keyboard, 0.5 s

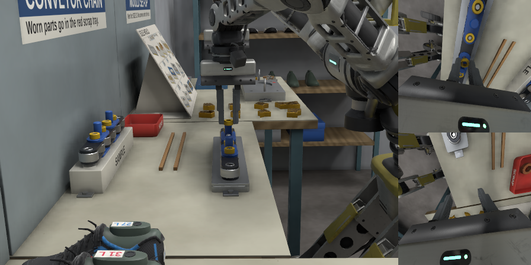R 66 178 1261, 0 100 -1, -100 0 4, 60. L 56 231 1024, 0 100 0, -100 0 4, 19. Base. Camera 326, -1 25 97, 100 3 0

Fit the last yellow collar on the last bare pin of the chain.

L> f29 w4 x19
